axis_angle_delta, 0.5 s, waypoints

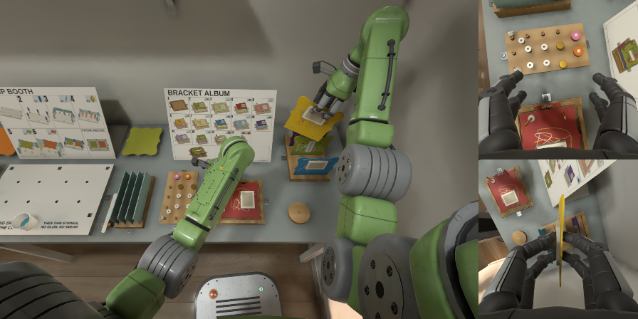R 572 -299 318, 9 20 -98, 92 -39 0, 2, tips 19 -7 146, 18 11 146, -18 9 146, -18 -9 146. L 470 85 94, 13 47 -87, 97 -26 1, 109, tips 18 62 147, 18 -63 147, -18 -63 147, -18 63 147. Base. Head -5 57. Camera 104 -9 800, 54 -5 -84, -9 -100 0

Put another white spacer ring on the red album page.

right position: -0.1 0.2 0.1; rotation: -0.94 -0.33 -0.07 0.1; gripper: 0.0; thumb: 0.0 2.2 -1.3; index: 0.0 -2.9 -1.6; middle: 0.0 -3.4 -2.2; ring: 0.0 2.6 -1.5
left position: -4.2 10.9 -1.2; rotation: -0.84 0.19 0.50 14.5; gripper: 7.8; thumb: 0.0 -1.2 0.0; index: 0.0 2.1 -0.2; middle: 0.0 2.1 -0.2; ring: 0.0 -2.1 -0.3
base: 0.0 0.0 0.0
